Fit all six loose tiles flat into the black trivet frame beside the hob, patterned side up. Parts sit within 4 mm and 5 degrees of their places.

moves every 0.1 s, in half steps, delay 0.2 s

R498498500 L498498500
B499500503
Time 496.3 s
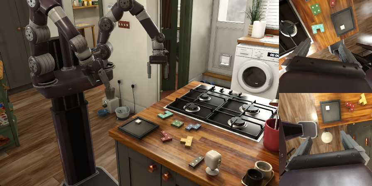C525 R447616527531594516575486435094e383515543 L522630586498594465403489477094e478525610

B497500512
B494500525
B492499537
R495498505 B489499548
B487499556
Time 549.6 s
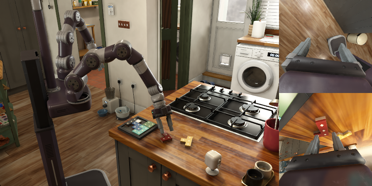C525 R527681514521581446593500537043e475577548 L418655710533594488497489401094e383550674

R498508500
hold
hold
hold
R498498500500498498460
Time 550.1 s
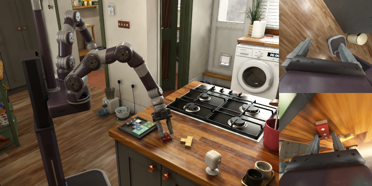C525 R527685513522581446593500537043e476580547 L418655710533594488497489401094e383550674

R498498500500498498460
R498498500500500500460
R499498498500500500490
R499498498500500500490
R496498499500500500490
hold
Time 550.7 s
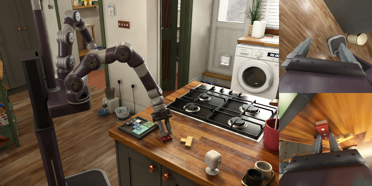C525 R528685513523581446593499538026e476580547 L418655710533594488497489401094e383550674

R498498500
hold
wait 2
R498486500
R498474501
R492454506
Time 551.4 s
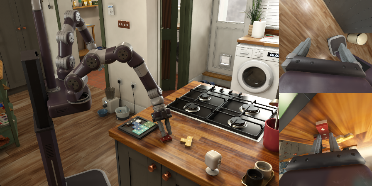C525 R527684513522581446593500538026e476580547 L418655710533594488497489401094e383550674

R484440515498496500500
R466442539498486500500
R448454561500480502500
R436468575500476502500
R431484580500474502500
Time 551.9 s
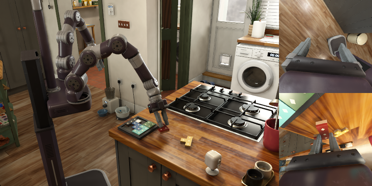C525 R523672519527580447590499545026e469569550 L418655710533594488497489401094e383550674

R431496580501474502500
R434502579501474502500
R437508571501476502500
R446514561502480500500
R458520547500484500500
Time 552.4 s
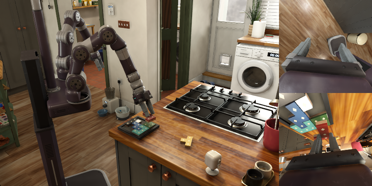C525 R506669541538580455576500565026e455560560 L418655710533594488497489401094e383550674

R469524534500488502500
R481522520501492502500
R490516508
R496508501e496510501 Le500498500
hold
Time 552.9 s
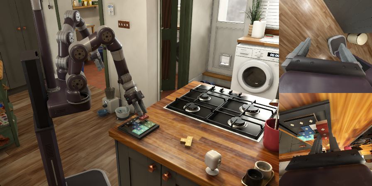C525 R498674551543581460568501573026e451561567 L418655710533594488497489401094e383550674

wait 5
L499498498
hold
hold
R497502497
R496506499500498498500
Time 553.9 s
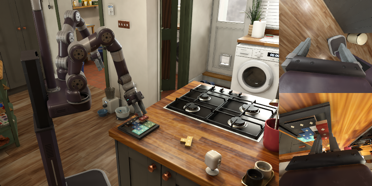C525 R497675551543581460568501573026e451562567 L418655710533594488497489401094e383550674

R496508499
R497508497
R497508497
R499508498
R498508500
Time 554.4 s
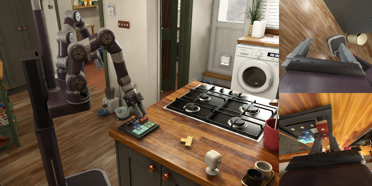C525 R497677551544581460567500574026e451564567 L418655710533594488497489401094e383550674

R498508500
R499508498
R499506498
hold
R498500500500500500510
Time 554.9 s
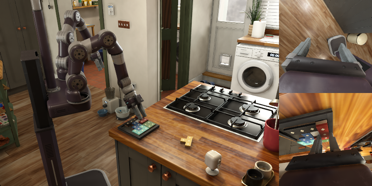C525 R497680551544581460567500574026e453566568 L418655710533594488497489401094e383550674

R498500500500500500509
hold
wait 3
R499488494
R499478487501500502500
R500470467502500507500
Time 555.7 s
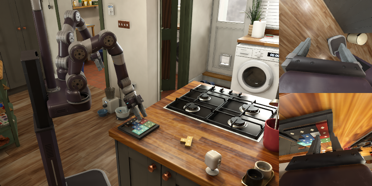C525 R497680551544581460567500574035e453567568 L418655710533594488497489401094e383550674

R499466446503498511500
R500464426507496512500
R501464410509494513500
R501466403507492512500
R501466402508490508500
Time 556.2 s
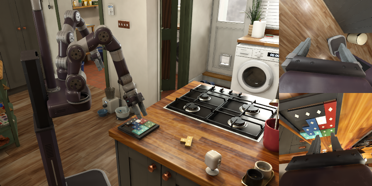C525 R497672541538585464566502575035e449558558 L418655710533594488497489401094e383550674

R499468401507488504500
R500468399506488499500
R499470401505488497500
R499470401503486495500
R500466399498484489500
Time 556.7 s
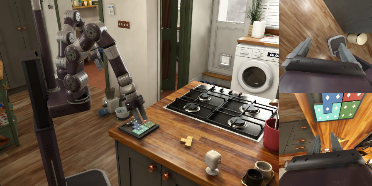C525 R497664515536590476558498582035e443551540 L418655710533593488497489401094e383550674

R499466401495484486500
R497466401492484484500
R498466405488484483500
R500470416485486484500
R501474430485490486500
